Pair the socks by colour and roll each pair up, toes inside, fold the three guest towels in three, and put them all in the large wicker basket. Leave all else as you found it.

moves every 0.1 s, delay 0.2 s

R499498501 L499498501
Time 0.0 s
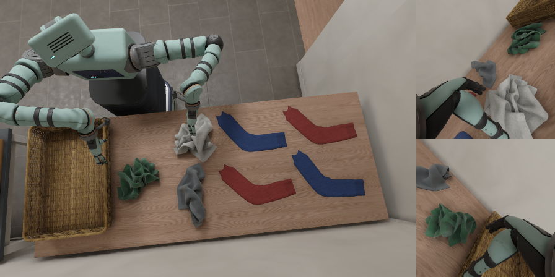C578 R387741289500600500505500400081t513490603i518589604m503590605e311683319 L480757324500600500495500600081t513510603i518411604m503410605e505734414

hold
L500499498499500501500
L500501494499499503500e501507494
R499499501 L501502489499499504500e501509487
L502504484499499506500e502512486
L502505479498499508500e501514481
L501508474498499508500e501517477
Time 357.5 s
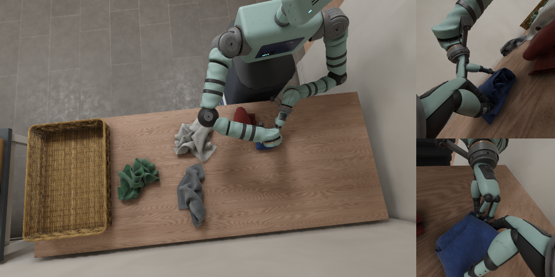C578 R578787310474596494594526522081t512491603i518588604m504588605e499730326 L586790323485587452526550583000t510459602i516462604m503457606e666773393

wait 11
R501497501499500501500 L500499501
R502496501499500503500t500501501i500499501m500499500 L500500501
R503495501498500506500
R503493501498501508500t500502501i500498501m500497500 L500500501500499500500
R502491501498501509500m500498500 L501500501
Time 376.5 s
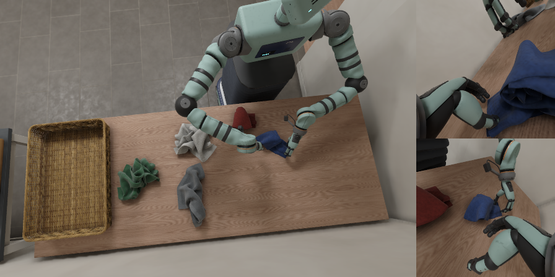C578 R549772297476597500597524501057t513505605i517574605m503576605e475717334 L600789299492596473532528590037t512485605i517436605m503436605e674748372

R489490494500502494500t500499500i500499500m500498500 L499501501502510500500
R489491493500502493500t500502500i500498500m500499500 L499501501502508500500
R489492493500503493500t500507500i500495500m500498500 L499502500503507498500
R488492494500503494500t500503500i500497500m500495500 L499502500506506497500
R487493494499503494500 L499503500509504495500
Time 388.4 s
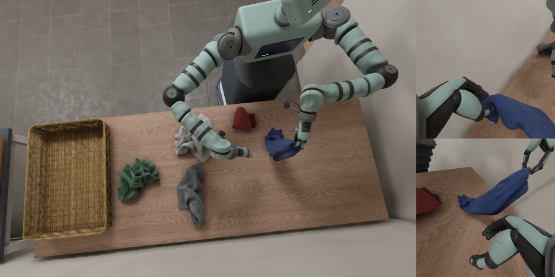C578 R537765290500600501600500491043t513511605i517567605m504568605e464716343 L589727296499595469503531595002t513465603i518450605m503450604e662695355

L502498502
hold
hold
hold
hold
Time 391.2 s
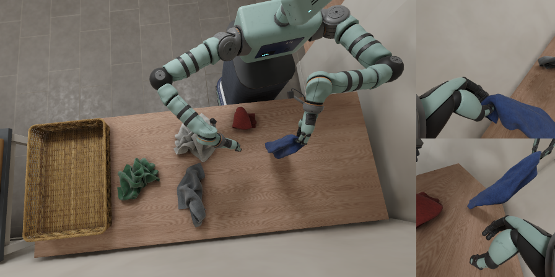C578 R525760298508600497595492471043t513511605i517567605m504568605e452706360 L583706297496594466509534594002t514465603i518450605m503450604e658685356

R494496507499503499500 L488495497499502500500
R494496507500503499500 L487495497
R494497507500503499500 L486495496500502500500
R494497507499503499500 L485496495500502500500
R494497507499503499500 L484496495499502501500
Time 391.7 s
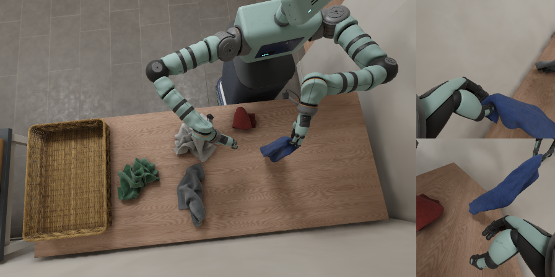C578 R521759302510599496593489465043t513511605i517567605m504568605e449701365 L576704295496594466512534593002t514465603i518450605m503450604e651684354

R495497507500503499500 L483496494499502501500
R495497507500502499500 L482497493500502500500
R495498507500502499500 L481497493500502500500
R495498507500503499500 L480497494499502500500
R496497506 L484498495
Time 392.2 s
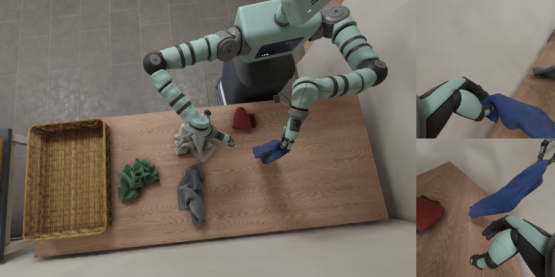C578 R518759305512599494591487460043t513511605i517567605m504568605e448696370 L566703290494594467516534593002t514465603i518450605m503450604e641685351

R498498505499501500500 L489498496500501501500
hold
L500498501
R501498501
hold
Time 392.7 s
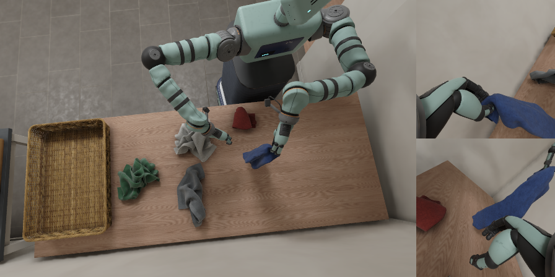C578 R516759307512599493590486458043t513511605i517567605m504568605e448693372 L559702287493594467518534592002t514465603i518450605m503450604e635685351

hold
hold
hold
hold
hold
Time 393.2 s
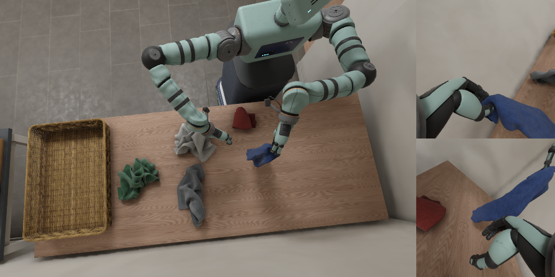C578 R516758306512599493590486458043t513511605i517567605m504568605e448693372 L559702288493594467518534592002t514465603i518450605m503450604e635685351

hold
hold
hold
hold
hold
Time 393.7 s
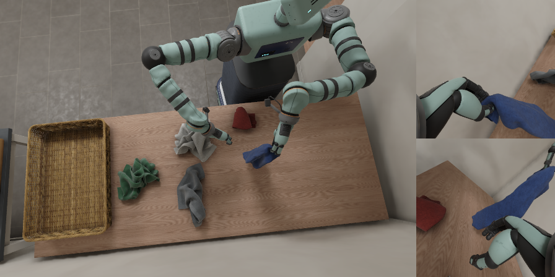C578 R516758306512599493590486458043t513511605i517567605m504568605e448693372 L559702287493594467518534592002t514465603i518450605m503450604e635685351

hold
hold
hold
hold
hold
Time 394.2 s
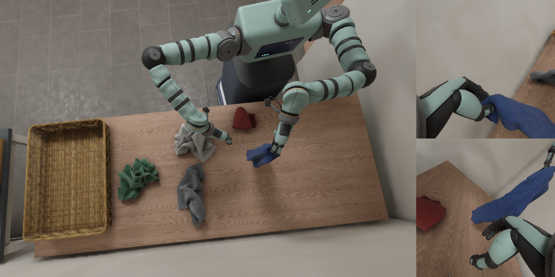C578 R516758306512599493590486458043t513511605i517567605m504568605e448693372 L559702287493594467518534592002t514465603i518450605m503450604e635685351

hold
hold
hold
hold
hold
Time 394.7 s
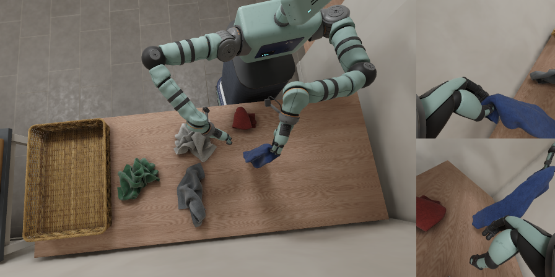C578 R516758306512599493590486458043t513511605i517567605m504568605e448693372 L559702287493594467518534592002t514465603i518450605m503450604e635685351

hold
hold
hold
hold
hold
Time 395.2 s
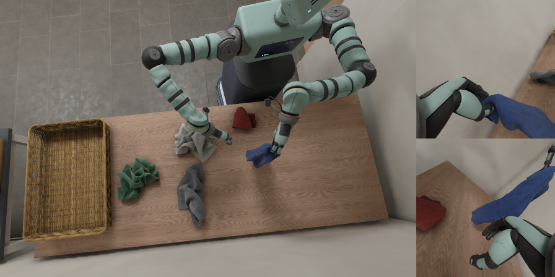C578 R516758306512599493590486458043t513511605i517567605m504568605e448693372 L559702287493594467518534592002t514465603i518450605m503450604e635685351

hold
hold
hold
hold
hold
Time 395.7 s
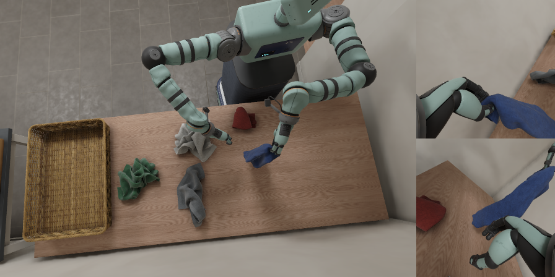C578 R516758306512599493590486458043t513511605i517567605m504568605e448693372 L559702287493594467518534592002t514465603i518450605m503450604e635685351

hold
hold
hold
hold
hold
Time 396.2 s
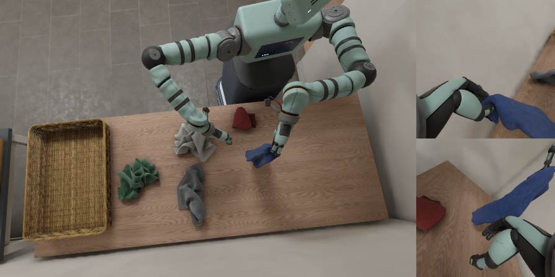C578 R516758306512599493590486458043t513511605i517567605m504568605e448693372 L559702287493594467518534592002t514465603i518450605m503450604e635685351

hold
hold
hold
hold
hold
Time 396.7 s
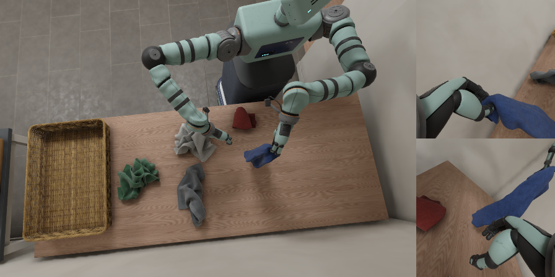C578 R516758306512599493590486458043t513511605i517567605m504568605e448693372 L559702287493594467518534592002t514465603i518450605m503450604e635685351

hold
hold
L497499501500497502500
L491500501500492504500
L486501501500488505500
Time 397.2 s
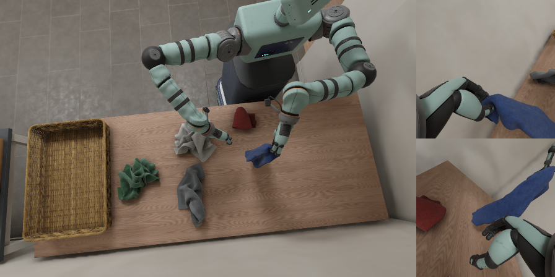C578 R516758306512599493590486458043t513511605i517567605m504568605e448693372 L559703287493594467517534592002t514465603i518450605m503450604e634685351

L484502500500485507500
L485502499499484507500
L487503499499485507500
L489504499499488506500
L492504499498490505500
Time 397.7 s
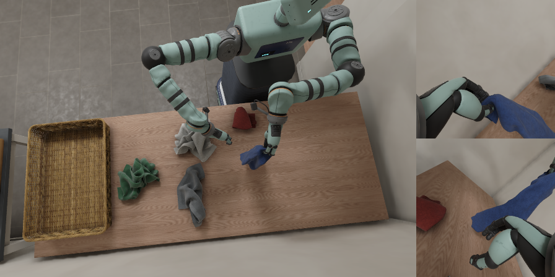C578 R516759306512599493590486458043t513511605i517567605m504568605e448693372 L551704286491593465489534593002t513465603i518450605m503450604e621684352

L495504499499492503500
L498504498499494502500
L500505497499495501500
L503506497
L505507496500498500500
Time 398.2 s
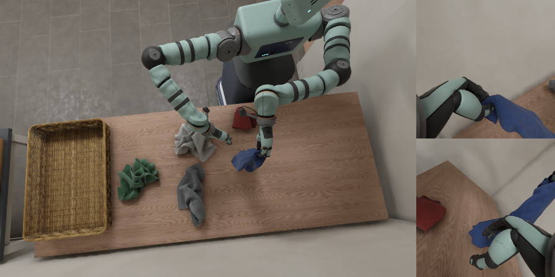C578 R516758306512599493590486458043t513511605i517567605m504568605e448693372 L547708284491592461471535589002t513465603i518450605m503450604e613686353

L507508494501498501500
L509509493501498501500e501503499
L510510493501498500500e502504499
L510509494501499500500
L511509494501499501500
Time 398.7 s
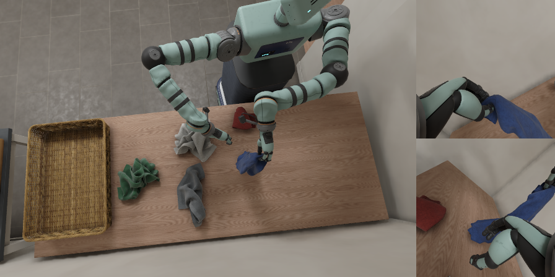C578 R516759306512599493590486458043t513511605i517567605m504568605e448693372 L550713280492592462468533588002t513465603i518450605m503450604e614688352

L511509495501500501500
L511510496501500500500
L511510496501500500500
L511510497501500500500
L512509497502500500500
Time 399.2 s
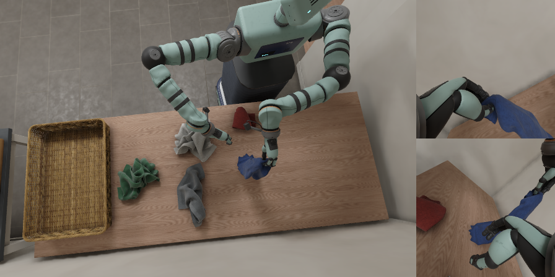C578 R516758306512599493590486458043t513511605i517567605m504568605e448693372 L556719276492593464467531589002t513465603i518450605m503450604e618692350

L513510497502501499500
L513510497
L513510497501501499500
L514511497502501499500
L515510497502501498500
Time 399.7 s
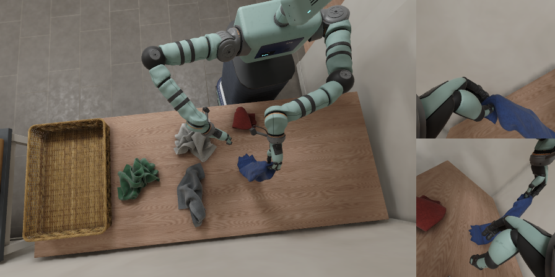C578 R516758306512599493590486458043t513511605i517567605m504568605e448693372 L562726274492594467468529590002t513465603i518450605m503450604e624696349

L515511498502502498500
L516511498502502498500
L516511498502502498500
L516511499502502498500
L514509500502502498500
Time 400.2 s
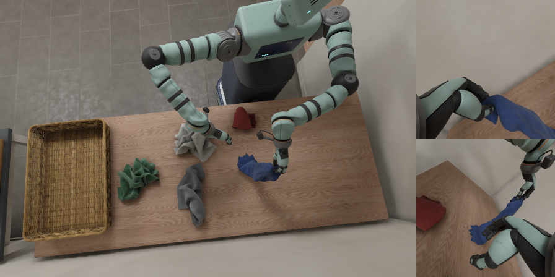C578 R516758306512599493590486458043t513511605i517567605m504568605e448693372 L570733272495596471472526592002t513465603i518450605m503450604e630699348

L510505500502502499500
L505501501
hold
L501499502
hold
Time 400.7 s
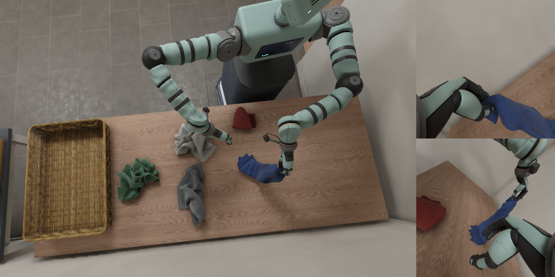C578 R516758306512599493590486458043t513511605i517567605m504568605e448693372 L575737271496597474475524594002t513465603i518450605m503450604e634701347

hold
hold
hold
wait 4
L504501502500500499500
L508504502
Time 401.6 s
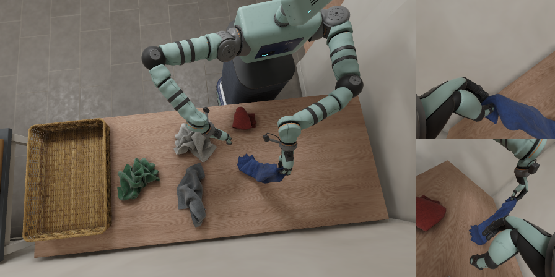C578 R516758306512599493590486458043t513511605i517567605m504568605e448693372 L575737271496597474475524594002t513465603i518450605m503450604e634701347

L512506501501501499500
L515508501502501498500e507502500
L515510502502501498500e509502501
L516510503502500498500
L516511503502500498500
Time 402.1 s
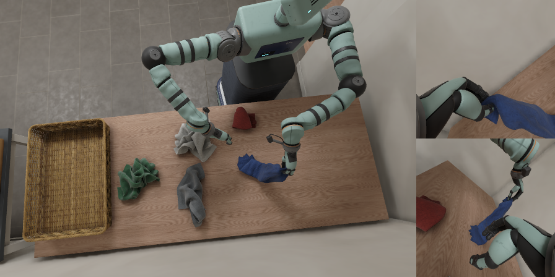C578 R516758306512599493590486458043t513511605i517567605m504568605e448693372 L581742271499597476477523595002t513465603i518450605m503450604e639702348

L515510502502501499500
L515510502502501499500
L515511503503501498500
L516510503
L515511503502500499500
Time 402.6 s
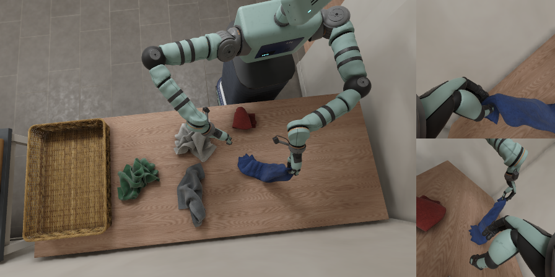C578 R516758306512599493590486458043t513511605i517567605m504568605e448693372 L590749272501598481479519596002t513465603i518450605m503450604e645705348

L515511503502500499500
L515510503502501499500
L515511503
L515511502501501500500
L514511503502501500500
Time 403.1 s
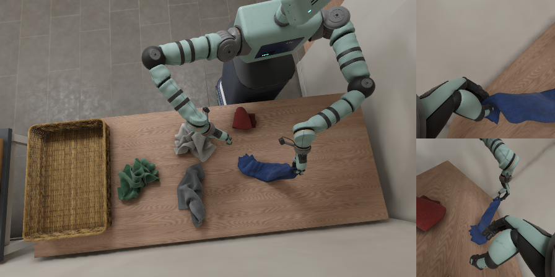C578 R516758306512599493590486458043t513511605i517567605m504568605e448693372 L598756273503599484480516597002t513465603i518450605m503450604e651709350

L515511503
L515511503502500500500
L515511503502501500500
L514510503501501500500
L514511504501501501500
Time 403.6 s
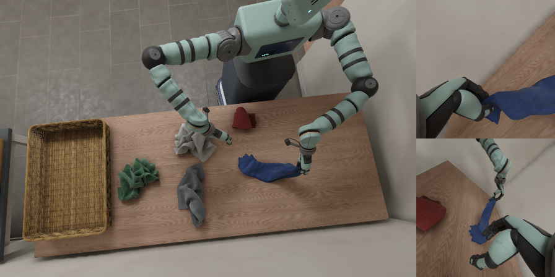C578 R516758306512599493590486458043t513511605i517567605m504568605e448693372 L606763274503599487482513598002t513465603i518451604m503450604e657712351

L515512504502500501500e508504503
L514511504502500500500
L514511504i499511496
L514512504501501500500
L514512504502501501500
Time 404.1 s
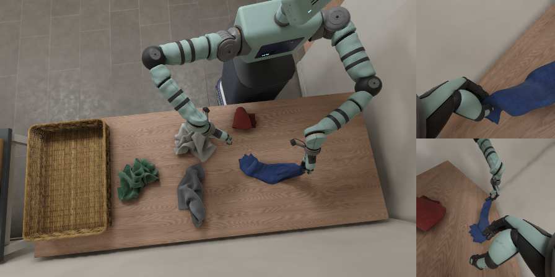C578 R516758306512599493590486458043t513511605i517567605m504568605e448693372 L613771276502599490483510598002t513465603i518451604m503450604e663715354

L514512504
L514511505501500500500
L514511505502501500500
L514512505
L514512505501500500500
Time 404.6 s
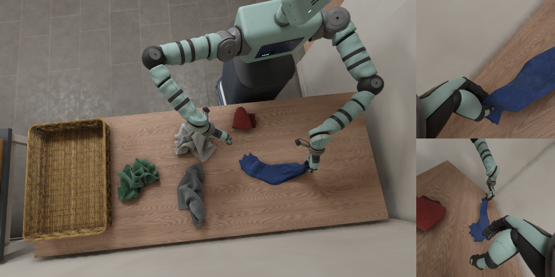C578 R516758306512599493590486458043t513511605i517567605m504568605e448693372 L621778278501600493484507598002t513465603i518451605m503451604e668719357

L514512505502500500500
L513511504
L510510504
L508507504501500501500
hold
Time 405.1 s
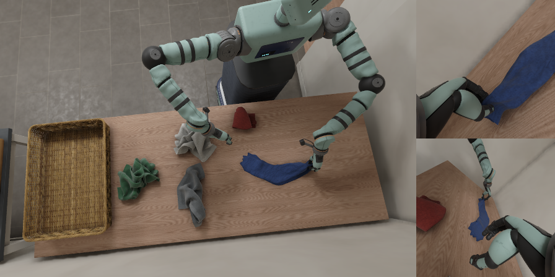C578 R516758306512599493590486458043t513511605i517567605m504568605e448693372 L627785279501600495484505599002t513465603i518451605m503451604e671722359

L502499502500500500500
hold
hold
hold
R505500499 L501500501
R511503496501501500500 L501502501
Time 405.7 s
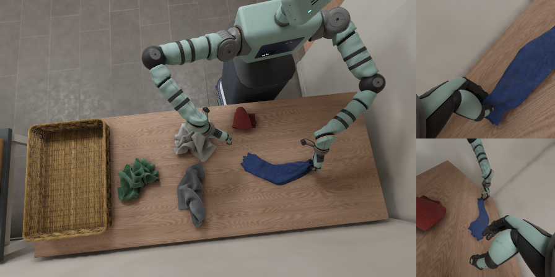C578 R516758306512599493590486458043t513511605i517567605m504568605e448693372 L628786280501600496484504599002t513465603i518451605m503451604e672722360

R517506492501501501500 L500504501
R521509489501501502500t500501500i500499500 L500505501501500500500
R522509489i501500500m500499500 L501505501
R521508489500501501500 L501503501
R521508490500501501500 L501501502
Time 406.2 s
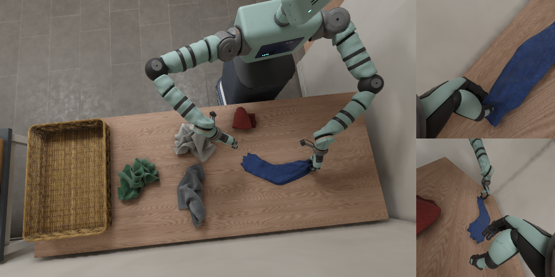C578 R525763301511599495589488457043t513512605i518567605m504568605e450704363 L629789280501600497484503599002t513465603i518451605m503451604e671724359

R520508490500500501500t500501500i500499500
R520508489500500501500 L500499501t501491496i500508497m500504499
R520508488500501501500 Lt500501500i500501499m500499500
R520508488500501501500m500499500 Lt499509502i500496501m500496501
R520507489e517512480 Lt499509502
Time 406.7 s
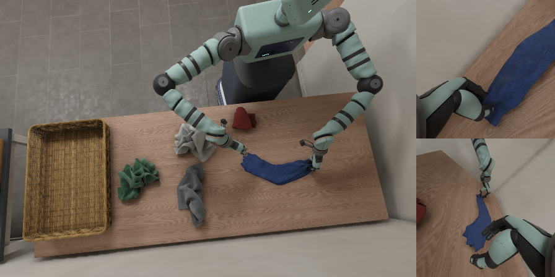C578 R536769295509600496589491456041t513513605i518566605m504567605e456714352 L629790280501600497484503599002t513466603i518451604m503451605e671725359

R520507489 Lt500514501i500491501m500492501
R519507489500501501500t500501500i500499500 Lt500505500i500498500m500498500
R516508491 Lt500507500i500494500m500494500
R514508492 Lt500501500i500499500m500499500
R512508494 Lt500506500i500493500m500493500
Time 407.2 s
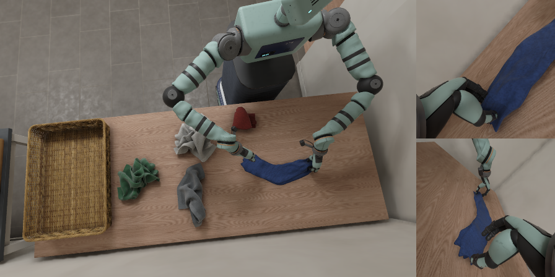C578 R546774288507600497589492455040t513513605i518565605m504566605e465721343 L629790280501600497484503599021t513478604i518444605m503444605e671725359

R509508496500500501500 L501497501t500502500i500499500m500499500
R506509498 L501495502500501501500t500507500i500494500m500494500
R504509499 L502491502501502501500t500502500i500499500m500499500
R503510500500500501500 L504483503501503500500t500506500i500494500m500494500e504487500
R502510500 L506477504501504500500t500501500i500499500m500499500
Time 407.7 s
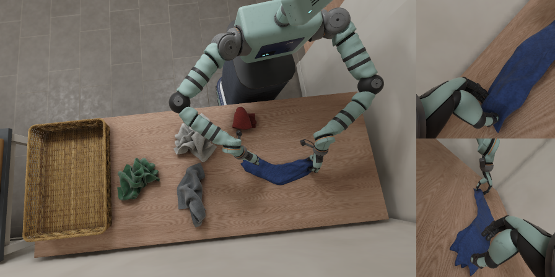C578 R551780285506600498589493455039t513513605i518565605m504566605e469725340 L629788280500600498486502599033t512484605i518438605m503438605e672724360

R502509500 L507475504502506500500t500505500i500495500m500495500
R502508501500500501500 L509474504502507500500t500502500i500499500m500499500
R501507501 L511476505501507500500t500504500i500497500m500497500
R500506501 L513479507500508500500t500502500
R501505501 L516480508500509500500i500498500m500498500
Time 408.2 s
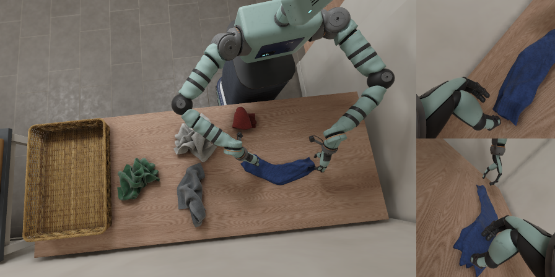C578 R552786285505600498589495455039t513513605i518565605m504566605e471728339 L633776282500600500497500600041t512488605i518434606m503434605e678715363

R501504501501500501500 L520480508500510500500
R501503501 L524480510500512500500
R501503501500500501500 L526481511500513501500t500501500i500499500
R500502501 L529482512500514501500
R500501501 L531482512500515500500
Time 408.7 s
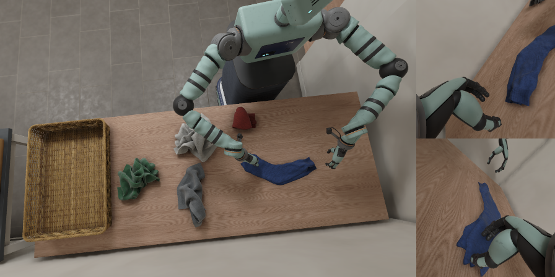C578 R552789285503600499589496455039t513513605i518565605m504566605e473730338 L645766286500600500518500598044t512489605i518432605m503432605e688709372

L527485510500513500500
R500499501500500501500 L519490507501510500500
L510494505
L503497502
hold
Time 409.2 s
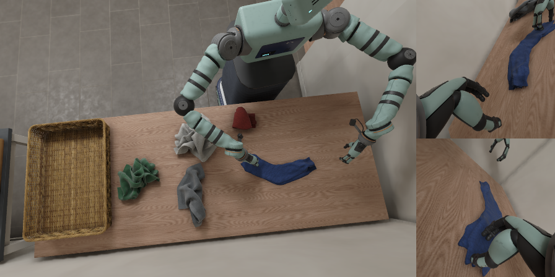C578 R552790285502600499589497455039t513513605i518565605m504566605e473730338 L657759291500600500538500593045t512490605i518432605m503432605e694708380

hold
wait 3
L499499501
hold
hold
hold
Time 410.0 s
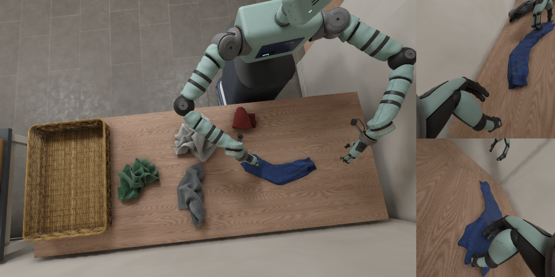C578 R552790285502600499589497455039t513513605i518565605m504566605e473730338 L657760291500600500538500593045t512490605i518432605m503432605e694708380

R500500501
R500503501
R500505501
R500505501
R500503502
Ri500501500
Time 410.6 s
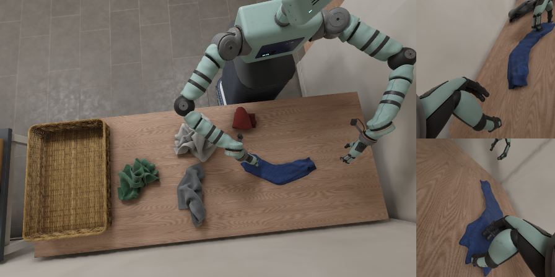C578 R552791284503600499589497454039t513513605i518565605m504565605e473731338 L657760291500600500537500593045t512490605i518432605m503432605e694708380

R500502501t500499500
hold
Ri499501500
hold
Rt500504500i500498500m500499500
Rt501512498i500493499m500497499
Rt502519496i500488498m500494499
R499501501t502520496i500487498m500493499
R499501501t501515496i500489498m500493499
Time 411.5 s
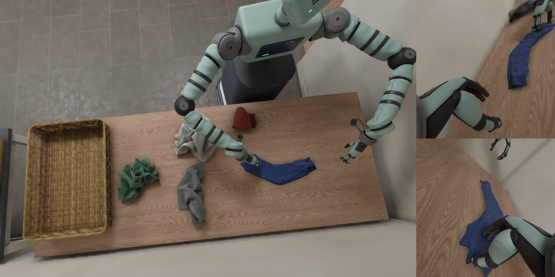C578 R552792285503600499589497454032t513518604i518562605m503564604e474731338 L657760291500600500537500593045t512490605i518432605m503432605e694708380

Rt500506499i500494499m500495500
R499501502t499500501i500498500m500496501
Rt499496502i500500501m500498501
R499502502t499495502i500501501
Rt499495502m500499501
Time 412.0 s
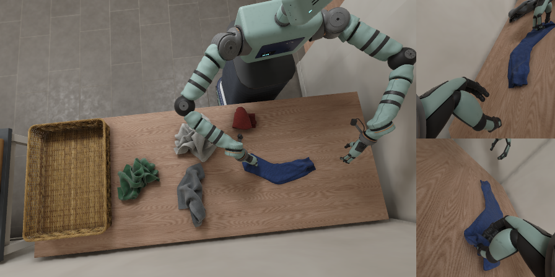C578 R552792285503600499589497454010t514531602i518552604m503555604e473732338 L657760291500600500537500593045t512490605i518432605m503432605e694708380

R499502501
Rt500495501i500503501m500501501
Rt500495501m500500501
Ri500504502
Rt500498501i500504501m500501501
R499502501t500507499i500499500m500499500
Rt501515496i500493498m500496499
Rt502519493i500490497m500494498
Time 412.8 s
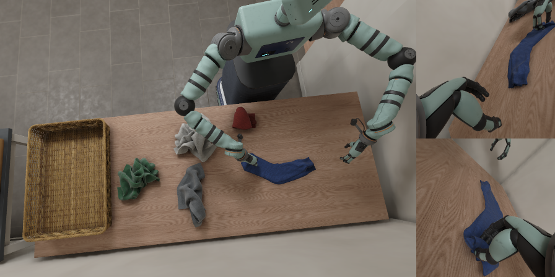C578 R552792285503600499589497455016t513525604i517553604m503555605e473732338 L657760291500600500537500593045t512490605i518432605m503432605e694708380

R499501502
R499501502t501511495i500492497m500496499 L499498501
hold
Rt501511496
R499502502m500496499
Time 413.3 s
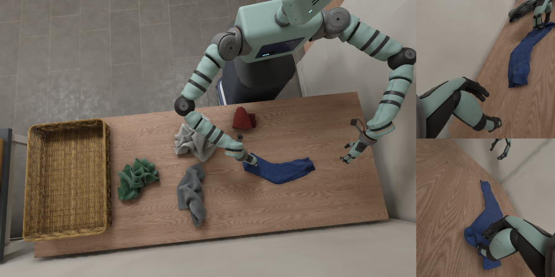C578 R552792285503600499589497454003t514535602i518550604m503551603e473732338 L657760291500600500537500593045t512490605i518432605m503432605e694708380

Rt501512495i499491497
hold
R499503501
Rm501496499
R499502501
hold
hold
Rm500496499
R499503501
Rt501513495
Ri499490497
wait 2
R499500501501500502500m500495499
R499497500502500504500t501514494
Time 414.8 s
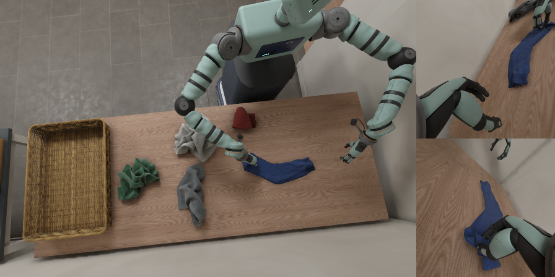C578 R552792285503600499589497455003t514534603i517549604m504550604e474732338 L657760291500600500537500593045t512490605i518432605m503432605e694708380

R501494499504501507500
R502490499505501509500i500489496
R504488499504500509500
R505490499505500510500t501515494
R506491498506500511500
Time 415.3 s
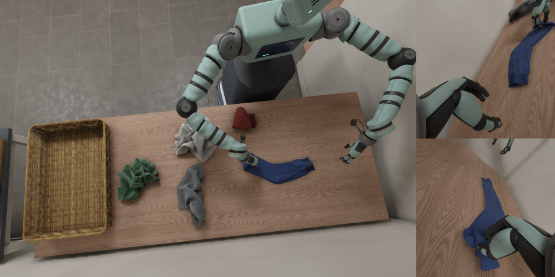C578 R552789284492600505588509454002t513534603i517549604m503549604e478727334 L657760291500600500538500593045t512490605i518432605m503432605e694708380

R507492497506500512500m500496498
R508493497506500512500i500489496m500495498
R509495497506500512500
R509497497506500512500
R509498497506499512500t501516493i500489496
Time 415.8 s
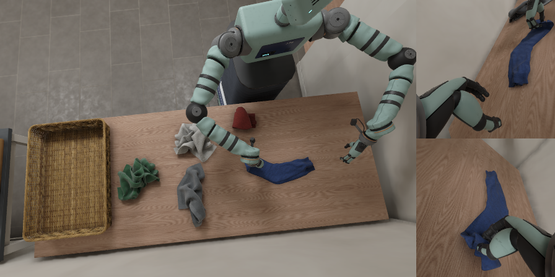C578 R556785282471594516584533457002t514534603i517549604m503549604e492723326 L657760291500600500537500593045t512490605i518432605m503432605e694708380

R508498496506499512500
R508499496506500511500
R509500497505500511500t501517493i499489496
R508500497505500511500
R507499497504500509500
